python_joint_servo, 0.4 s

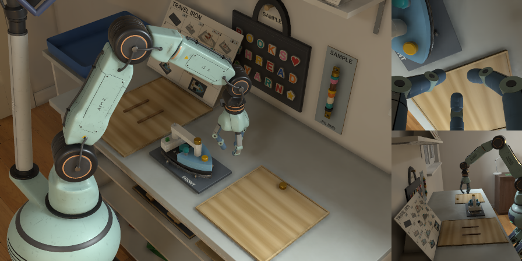R joints 24 16 103 5 53 25, 418 -184 134, 0 1 -100, 61 -79 -1, 33, tips 0 -25 146, 21 12 146, -21 12 147. Torso joints 245. Base. Camera -560 -1107 1261, 52 58 -62, 75 -66 0
arm.servo_j([0.416, 0.277, 1.792, 0.089, 0.931, 0.444])
arm.gripper.move(0.033)
arm.move_thumb(0.000, -0.025, 0.146)
arm.move_index(0.021, 0.012, 0.146)
arm.move_middle(-0.021, 0.012, 0.147)
torso.move(0.245)
base.move(0.000, 0.000, 0.000)

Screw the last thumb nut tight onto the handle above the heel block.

arm.servo_j([0.521, 0.564, 1.463, 0.095, 0.977, -0.222])
arm.move_index(0.022, 0.011, 0.146)
